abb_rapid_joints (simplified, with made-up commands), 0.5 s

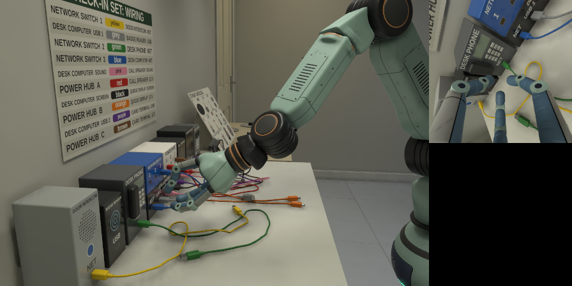R joints -31 16 113 68 -31 128, 570 224 102, 82 0 -57, -57 0 -82, 27, tips 0 -21 147, 19 11 146, -19 10 146. Torso joints 115. Base. Camera 354 903 381, 18 -96 -22, -98 -19 -1
MoveAbsJ [-31.2,15.6,112.5,68.1,-31.0,128.1], v10, fine, tool0;
g_MoveTo 26.8;
Set_thumb [0.0,-21.4,147.0];
Set_index [18.6,10.7,146.4];
Set_middle [-18.6,10.3,146.1];
Set_torso [114.7];
Set_base [0.0,0.0,0.0];

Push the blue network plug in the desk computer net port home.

MoveAbsJ [-17.8,14.2,114.9,49.8,-21.2,139.5], v300, fine, tool0;
g_MoveTo 26.7;
Set_thumb [0.0,-21.7,146.5];
Set_index [18.9,10.8,146.3];
Set_middle [-19.0,10.4,146.2];
Set_base [0.2,0.1,0.0];
